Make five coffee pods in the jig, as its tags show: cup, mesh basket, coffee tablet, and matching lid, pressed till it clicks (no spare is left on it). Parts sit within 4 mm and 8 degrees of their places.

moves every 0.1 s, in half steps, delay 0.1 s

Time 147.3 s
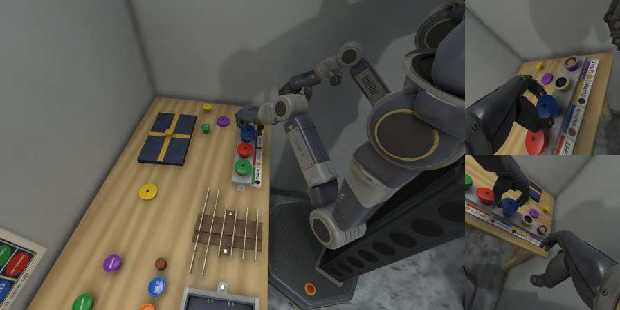C551 R562623413498600501404498528064t515507624i524586626m506586626r490540566l479539560e640618373 L519633385490599511567515427050t515488624i524422626m506423626r490457557l478459552e566619295

L498510502
L496506503496500498500
L496504503487500488500
L496504503482500484500t500494500i500503500m500503499
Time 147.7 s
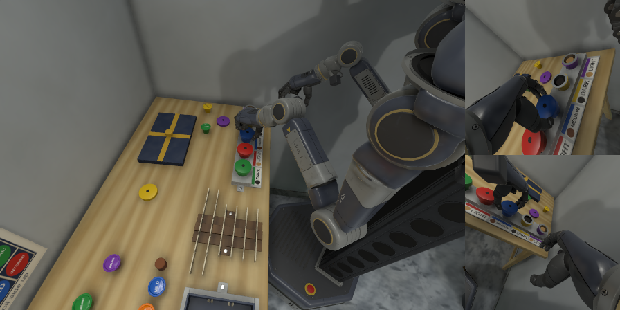C551 R562623413498600501404498528064t515507624i524586626m506586626r490540566l479539560e640618373 L518635386492599509567512427050t515488624i524422626m506423626r490457557l478459552e566619294

L498502502487500488500t500498500i500501500m500501500
Lt500501500i500499500m500499500
Lt500502500i500498500m500498500
Lt500503500i500496500m500496500
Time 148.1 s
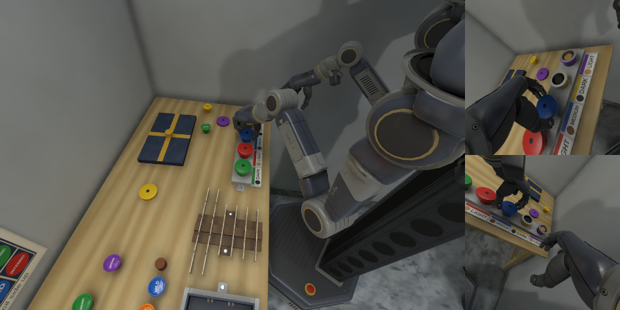C551 R562623413498600501404498528064t515507624i524586626m506586626r490540566l479539560e640618373 L518636386499600501568502427053t515490624i524421626m506422626r490457557l478459552e562620301

Lt500504500i500496500m500496500
L502500500t500501500i500496500m500495500r500500502l500500502
Lt500499500m500497500r500502504l501502503
Lr500500504l500501502
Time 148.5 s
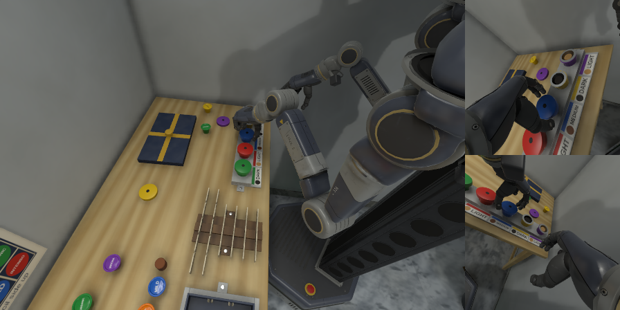C551 R562623413498600501404498528064t515507624i524586626m506586626r490540566l479539560e640618373 L518636386499600501568502427060t515492624i524417626m506417626r490458558l478459553e562620301

Lr500502506l501502503
Lt500499500l501502503
hold
Lr500500502l500500502
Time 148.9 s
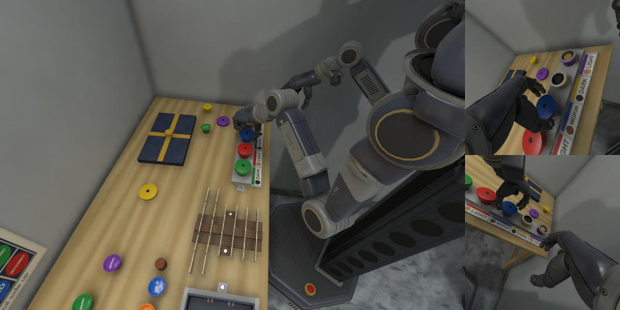C551 R562623413498600501404498528064t515507624i524586626m506586626r490540566l479539560e640618373 L518636386499600501568502427059t515491624i524416626m506416626r490460565l479462558e562620301

L500498498
L500490498
L500482498t500495500i500504500m500505500l500499501
L502480498t500488500i500512500m500512500
L502482498t500488500m500512500
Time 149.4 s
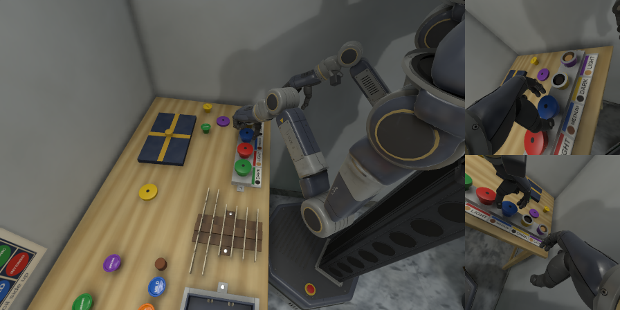C551 R562623413498600501404498528064t515507624i524586626m506586626r490540566l479539560e640618373 L518634386499600501568502427058t515490624i524417626m506417626r490460566l478461559e561620301

L502488500t500489500i500511500m500511500
L502494500t500497500
Lt500498500
Li500502500
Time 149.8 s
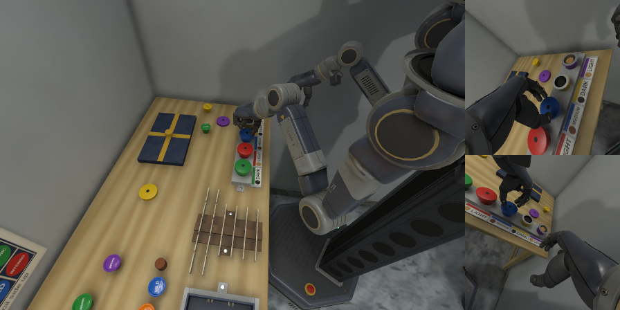C551 R562623413498600501404498528064t515507624i524586626m506586626r490540566l479539560e640618373 L518632386499600501568502427031t515477624i524431626m506431626r490460566l478461560e561619303

L500504498t500496499i499503499m500503499r500500499l501500499
L500508498t500497500i500501500m500500499r501500500l501500500
L502512498r501500500
L502514498i500499500r500500501
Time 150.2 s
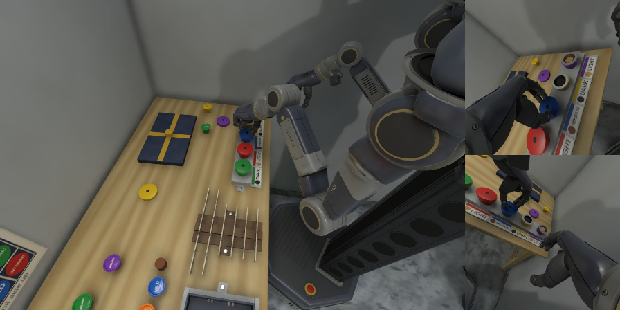C551 R562623413498600501404498528064t515507624i524586626m506586626r490540566l479539560e640618373 L518633386499600501568502427026t515474624i524433625m506433625r490460566l479461559e561620302

L502516498r499500500
L500522498i500499500
hold
Lm500500501
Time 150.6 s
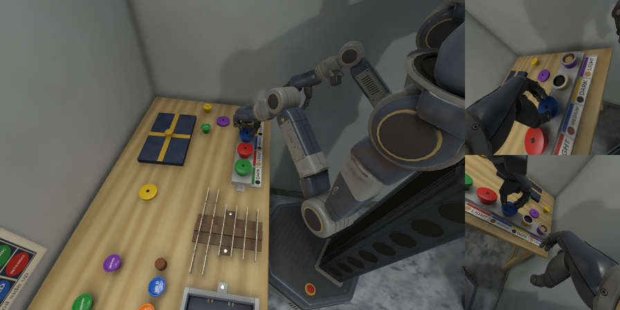C551 R562623413498600501404498528064t515507624i524586626m506586626r490540566l479539560e640618373 L518634386498600502568503427026t515474624i524433625m506432625r490460566l479461560e562619301

hold
hold
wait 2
R484500500500502500500 L501498496498498500500t500503501i500497500m500497501
R464500501500504500500 L495476491t500506501i500495500m500494501
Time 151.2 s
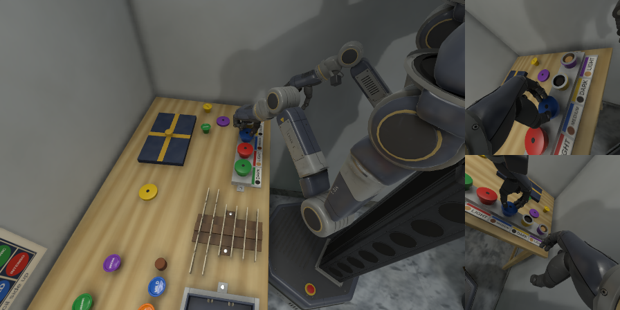C551 R562623413498600501404498528064t515507624i524586626m506586626r490540566l479539560e640618373 L518634386499600502568502427026t515474624i524432625m506432625r490460566l479461560e561620302

R441500500500504500500 L471456478502496500500t500514500i500487500m500486500
R428500499500506500500 L447452459502492500500t500517500i500484500m500483500
R419500500500506500500 L430470447500490502500i500487500
R417502499500506500500 L421490441500490500500
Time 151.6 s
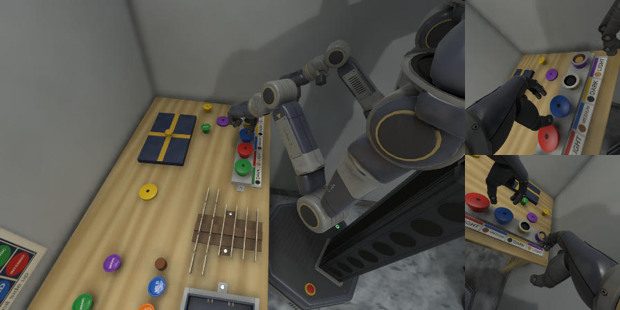C551 R550624413498600500405498532064t515507624i524586626m506586626r490540566l479539560e631620381 L511627381499600501571502429051t515486625i524420626m506419626r490460566l479461560e559619304

R417502499500508500500 L417498439500490500500
R417502501500508502500 L419498437500490500500
R417500501502506502500 L419498439500490500500
R417500499502506502500 L419498439500490502500
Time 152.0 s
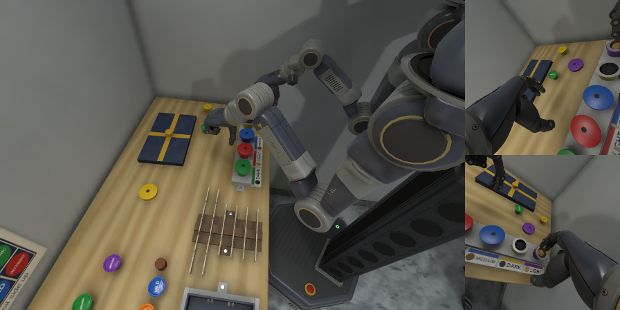C551 R531624414499600500407499537064t515507624i524586626m506586626r490540566l479539560e617619390 L493625368499600501576502435065t515494625i524413626m506413626r490460566l479461560e558619305

R417502499500506502500 L419500439500490502500
R417504501500506500500 L419500439500488500500
R417508501500508500500 L419498439500488500500
R421512500500508502500 L421498439500490502500
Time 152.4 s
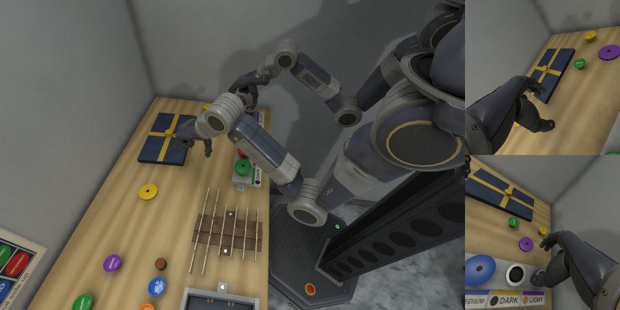C551 R512625414499600501409499541064t515507624i524586626m506586626r490540566l479539560e602614396 L475625354499600501581502441065t515494625i524413626m506413626r490460566l479461560e552618308

R434516499 L421498439500490502500
R447516501502504502500 L421498439500490500500
R472510500 L421504439500490500500
L423510442500490502500
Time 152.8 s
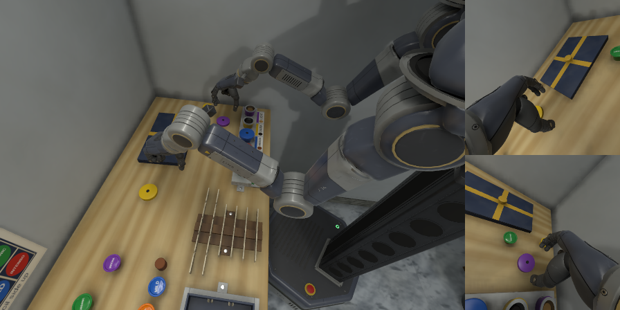C551 R496629414499600501411499545064t515507624i524586626m506586626r490540566l479539560e592609398 L456625341499600501585501448065t515494625i524413626m506413626r490460566l479461560e542615311

L432514449500490502500
L447516459500492502500
L471510478
L493502495
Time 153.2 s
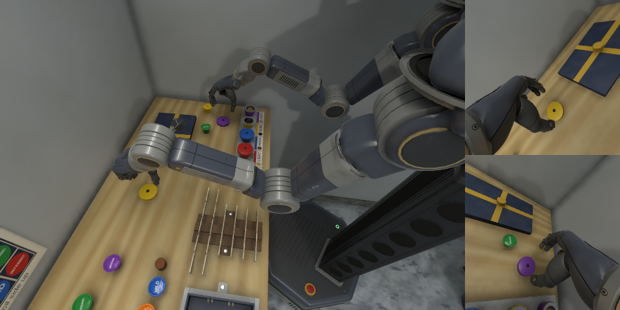C551 R495629414498600501411498545064t515507624i524586626m506586626r490540566l479539560e591609398 L441629329499600501589501454065t515494625i524413626m506413626r490460566l479461560e532612311

hold
hold
L504498501
hold
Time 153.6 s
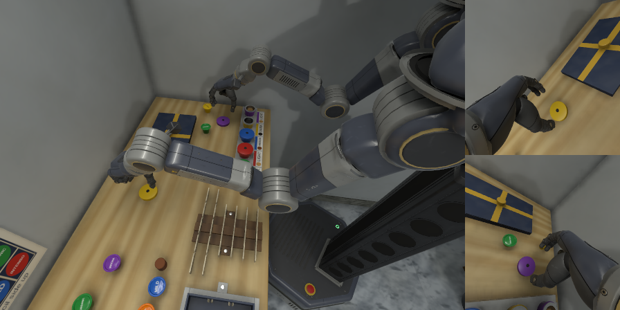C551 R495629414498600501411498545064t515507624i524586626m506586626r490540566l479539560e591609398 L440629328498600501589502454065t515494625i524413626m506413626r490460566l479461560e532611311

hold
hold
hold
L504498502
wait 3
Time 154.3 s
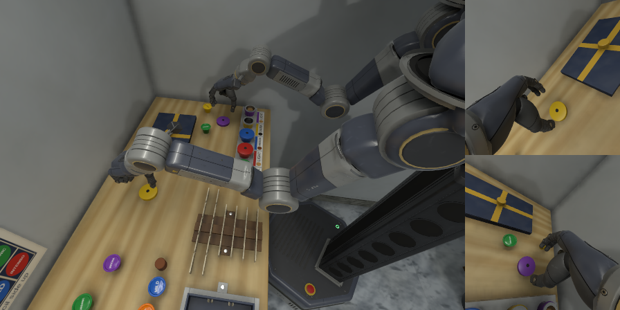C551 R495629414498600501411498545064t515507624i524586626m506586626r490540566l479539560e591609398 L440629329498600501589502454065t515494625i524413626m506413626r490460566l479461560e532612311

R502522500 L502520498
R502546500 L504542499500498500500
R504562501 L504560501
R502566500 L502566500
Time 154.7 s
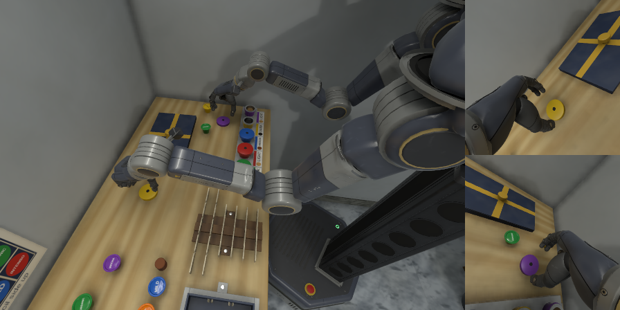C551 R495636414499600501411498545064t515507624i524586626m506586626r490540566l479539560e593610398 L440636329498600501589502455065t515494625i524413626m506413626r490460566l479461560e534612310

R502556500 L502554500
R502536500 L502536500
R504518501 L502516500
hold
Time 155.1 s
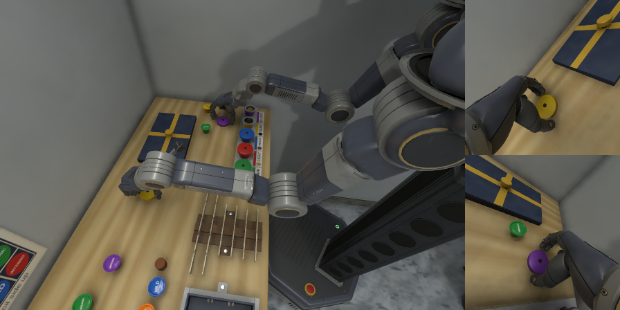C551 R495647414499600501411498545065t515507624i524586626m506586626r490540566l479539560e596612396 L440647329499600501589502455065t515494625i524413626m506413626r490460566l479461560e538614309

hold
R502500500t500504500i500497500m500496500 Lt500497500i500503500m500504500
Rt500512500i500490500m500488500 Lt500490500i500511500m500512500
Ri500490500m500488500 Li500511500m500512500
Rt500511500i500489500m500494500 Lt500490500i500511500m500507500
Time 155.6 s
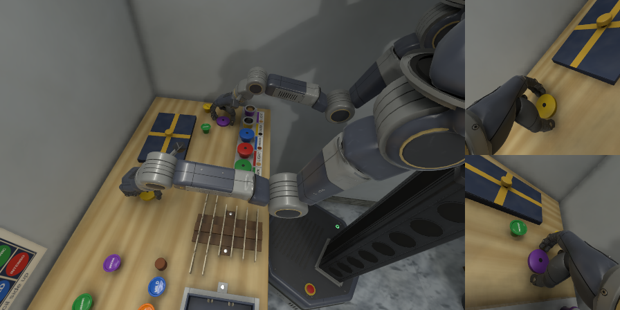C551 R495647414499600501411498545058t515509625i524583626m506582626r490540566l479539560e596612396 L440647329499600501589502455059t515491625i524417626m506417626r490460566l479461560e538614309

Rt500500499i499499499m500498499 Lt500500499i500501500m500501499
Rt501504499i499498499m500497498r500500499l500500499 Lt500495499i499501499m500503498r500500498l500500499
Rt501507499i499497499m500496498r500500497l501500497 Lt501493499i499502499r500500497l500500497
Rt501508500m500496499 Lt501491499i500504499m500505499
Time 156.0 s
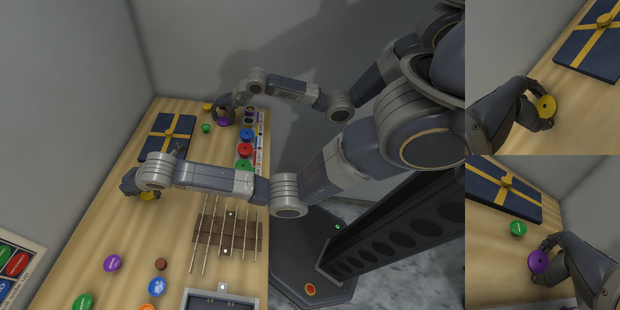C551 R495647414499600501411498545052t515511624i524578625m506577625r490540565l479539559e596612396 L440647329499600501589502455052t515489624i524422626m506422625r490460566l479461559e538614309

Rr500500497 Lt500492500i500504500r500500497l501500497
Rt500508500r500500497l500500497 Lr500500497
Ll501499498
R502496500r500500497 L502496500r500500497l500500498
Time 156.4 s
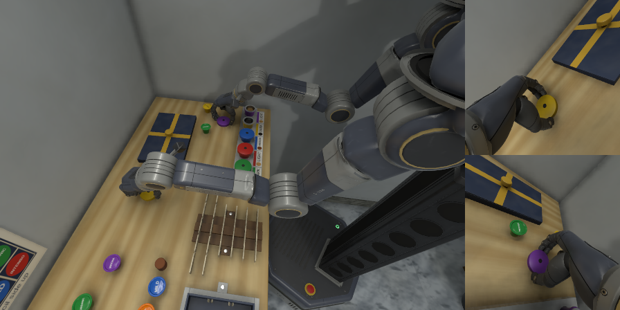C551 R495647414499600501411498545051t515511624i524577625m506577625r490540561l479539555e596612396 L440647329498600501589502455050t515489624i524423625m506423625r490460562l479460556e538614309

R502476500r500501498l501501498 L502478500
R502450500 L502456500r500499498l500499498
R502422500 L502430500e478488515
R510408503r500501499l500501499 L502412500
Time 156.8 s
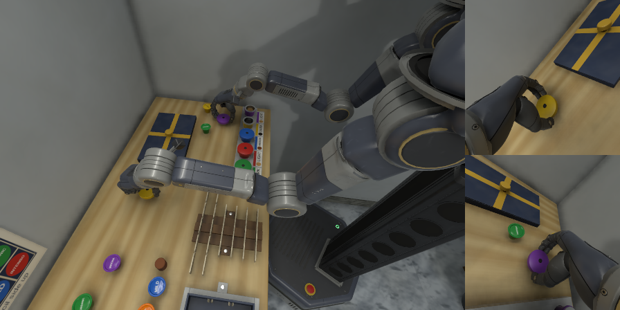C551 R495640414498600501411498546051t515512624i524578625m506577625r490541559l479540553e594611397 L440640329498600501589502455050t515489625i524423625m506423625r490460559l478460553e535613311

R535416511 L502414500r500499499
R566440521 L502428500
R587470529r499501499 L504458501498500500500
R597494533
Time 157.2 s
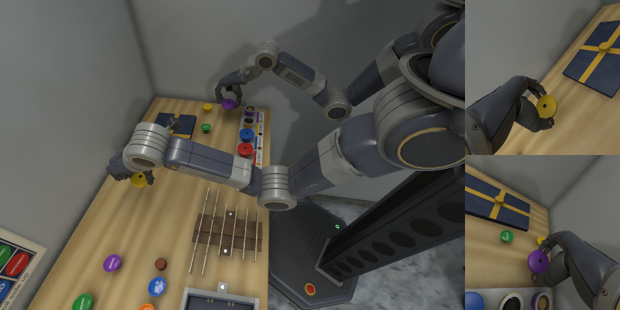C551 R502624417498600501411498545051t515512624i524578625m506577625r490541558l479541553e595611398 L440625329498600501589502455050t515489625i524423625m506423625r490459558l479459553e531610313

R591506530 L502498500
R574508524
R543506514
hold
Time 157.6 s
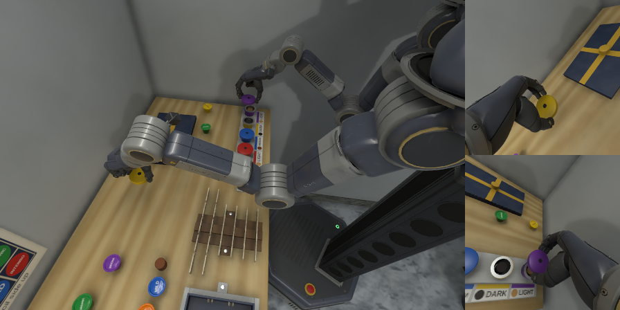C551 R521624423498600501411498546051t515512624i524578625m506577625r490542558l479541552e609616395 L440623329498600500589502455050t515489625i524423625m506423625r490459558l479459553e530610313

hold
hold
hold
hold
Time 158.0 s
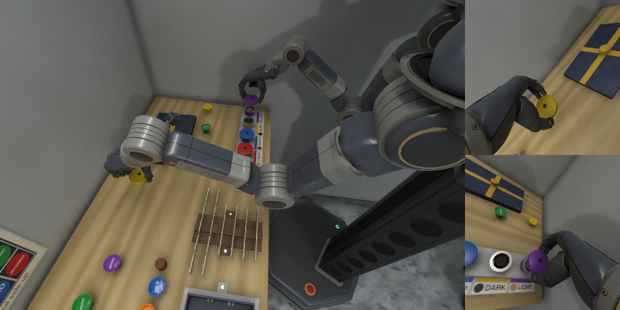C551 R522625423498600501411498545051t515512624i524578625m506577625r490542558l479541552e610617395 L440623329498600500589502455050t515489625i524423625m506423625r490459558l479459553e530610313

R506514499503500506500
R510530497506500513500
R510536497508500517500
R508534497508500517500
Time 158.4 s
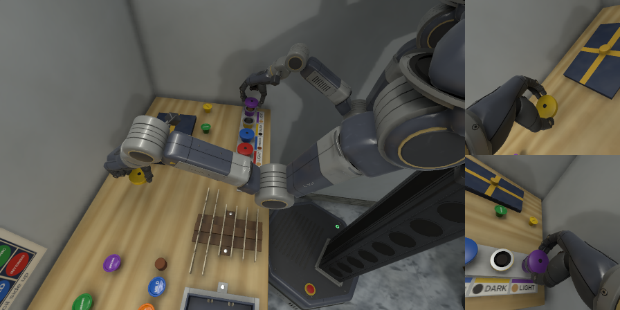C551 R523629423492600504411491545051t515512624i524578625m506577625r490542558l479541552e615618392 L440623329498600500589502455050t515489625i524423625m506423625r490459558l479459553e530610313

R506528499
R502518500
R498510502
R496506503499500496500
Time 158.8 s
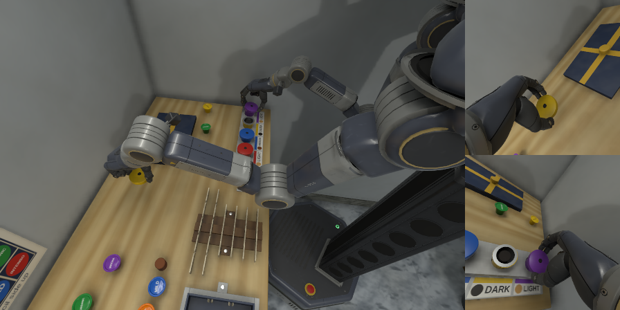C551 R524635423486599507412485545051t515512624i524578625m506577625r490542558l479541552e622619387 L440623329498600500589502455050t515489625i524423625m506423625r490459558l479459553e530610313

R494504503492500487500
R496506501489500478500t499506500i500497500m500497500
R498502502492500483500t500502500i500499500m500499500
Rt500499500i500501500m500501500
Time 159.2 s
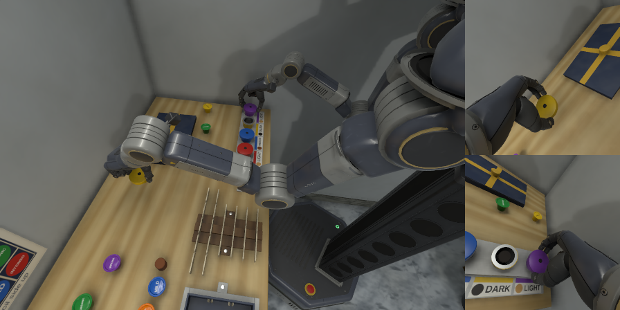C551 R522636424497600501411497545051t514511624i524578625m506577625r490542558l479541552e616618391 L440623329498600500589502455050t515489625i524423625m506423625r490459558l479459553e530610313

Rt500498500i500502500m500502500
R504498499t500497500i500504500m500503500
Rt500497500m500503500
Rt500499500i500504500m500504500r500500501l500500501
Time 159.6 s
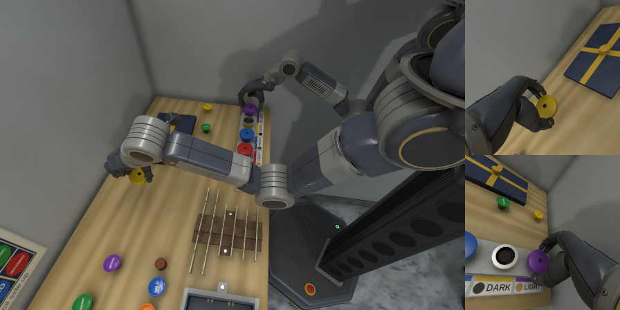C551 R523636424499600501411499546057t514508624i524581625m506581625r490542558l479541552e614618392 L440623329498600500589502455050t515489625i524423625m506423625r490459558l479459553e530610313

Rt500501500r500498503l500500503
Rr500499506l500499503
Rm500501500r500499505l500500503 Lm500503500r500499499
Rr500500504l500500502
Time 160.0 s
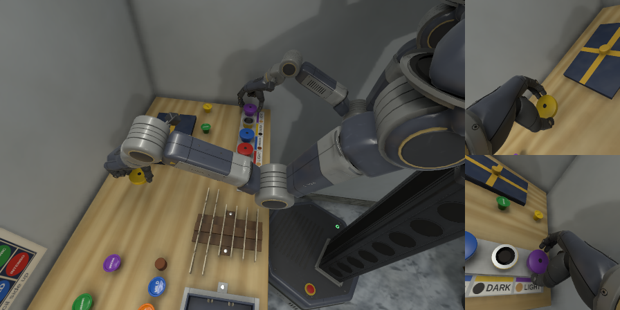C551 R523636424499600501411499546059t514509624i524584625m506583625r490540562l478540555e614618392 L440623329498600500589502455050t515489625i524423625m506423625r490459558l479459553e530610313

Rl500500502
Rr500500502
R502498500
R502490500l501500501
R502482500t501504500i500496500m500496500r500500501l501499502
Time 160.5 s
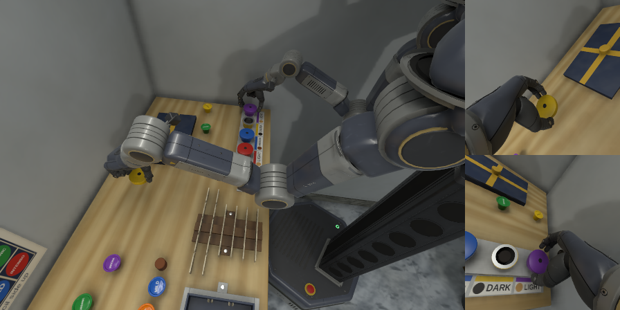C551 R523636424499600501411499545059t514509624i524584625m506584625r490540565l478540558e614618392 L440623329498600500589502455050t515488625i524423626m506423626r490458557l479459553e530610313

R502480500t501512500i500488500m500488500
R502484498i500488500m500488500
R502488498t500511500i500489500m500489500
R502492500t500503500
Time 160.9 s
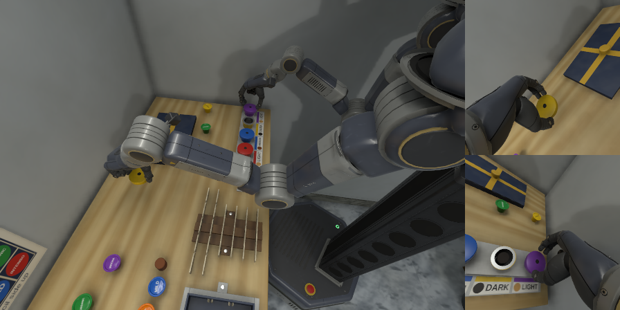C551 R523632424499600501411499546041t515518625i524574626m506574625r490540566l479539559e613618393 L440623329498600500589502455050t515488625i524423626m506423626r490458557l479459553e530610313

Rt500503500
R502500500t500501500
R502504500t500504499i500497499m500497499r500500499l500500499
R502510500t500503500i500499500m500499500r500500499l500499500
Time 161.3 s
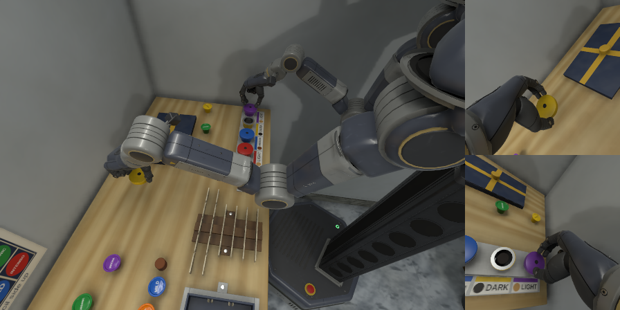C551 R523632424499600501411499546030t515523625i524568625m506568625r490540566l479539559e613618393 L440623329498600500589502455050t515488625i524423626m506423626r490458557l479459553e530610313

R502512500t500504500i500498500m500498500l501500500
R502514500t500501500i500501500m500501500r500500501l500500501
R502516498i500501500m500501500
R504520499m500502500
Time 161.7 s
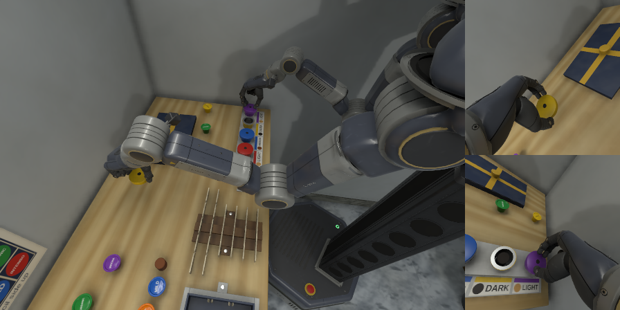C551 R522633424498600501411498545026t515526624i524566625m506566625r490540566l479539559e613618393 L440623329498600500589502455050t515488625i524423626m506423626r490458557l479459553e530610313

R504520499 L502500500
Rt500500501
Rm500501501
hold
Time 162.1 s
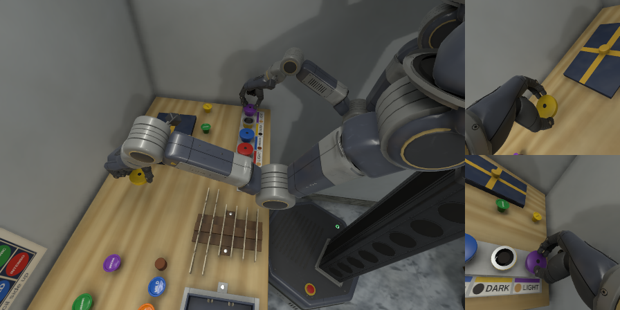C551 R523634424498600501411498546026t515526624i524567625m506567625r490540567l478539560e614618392 L440623328498600500589502455050t515488625i524423626m506423626r490458557l479459553e530610313

R504516501t500497501i500503501m500504501 L503498504
R504498501t500496500i500503500m500505501 L518498518500502500500
R508476499500498500500t500494500i500504500m500507501 L538498535500506500500
R529448496502496502500t500486500i500511500m500512500 L560498554500508500500
